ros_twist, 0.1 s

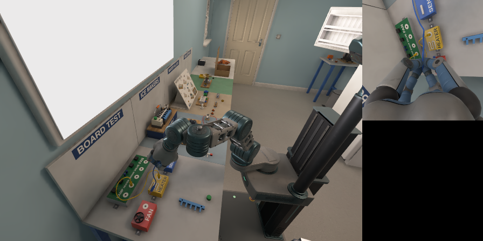R 627 230 249, 37 -21 -90, -20 93 -30, 0, tips 0 -7 159, 10 0 160, 0 7 160, -10 0 155. Base. Camera 482 713 824, 8 -82 -57, -99 -11 2

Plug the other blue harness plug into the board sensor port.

twist: {linear: {x: 0.000, y: 0.000, z: 0.000}, angular: {x: 0.00, y: 0.00, z: 0.00}}
gripper: {position: 0.000}
thumb: {thumb_x: 0.000, thumb_y: 0.000, thumb_z: 0.000}
index: {index_x: 0.000, index_y: 0.000, index_z: 0.000}
middle: {middle_x: 0.000, middle_y: 0.000, middle_z: 0.000}
ring: {ring_x: 0.000, ring_y: 0.000, ring_z: 0.000}
cmd_vel: {linear: {x: 0.000, y: 0.000}, angular: {z: 0.00}}
